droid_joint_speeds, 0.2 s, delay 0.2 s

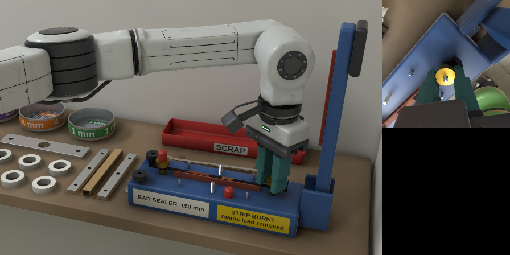R joints 20 83 82 55 -80 -92 -27, 732 -483 80, 0 0 -100, -72 -69 0, 23. Torso joints 297. Camera -92 -416 618, 88 8 -48, 10 -99 3

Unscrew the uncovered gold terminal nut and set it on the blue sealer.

[-0.02, 0.00, -0.01, -0.03, 0.00, 0.01, 2.10, 0.59, 0.001]
